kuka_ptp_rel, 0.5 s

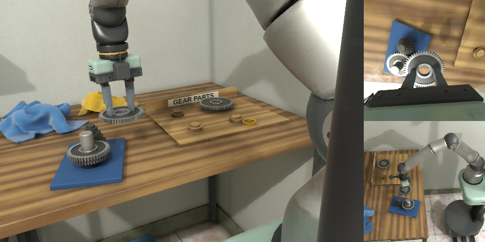R joints -18 36 -10 92 7 52 -5, 590 101 128, 0 0 -100, 16 -99 0, 43. Torso joints 485. Base. Camera -121 258 357, 85 -38 -35, -42 -90 -5

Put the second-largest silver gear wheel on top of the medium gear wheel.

PTP_REL {A1 -6.67, A2 0.53, A3 2.77, A4 -0.64, A5 -2.04, A6 -0.63, A7 2.50}
GRIP(28.0)
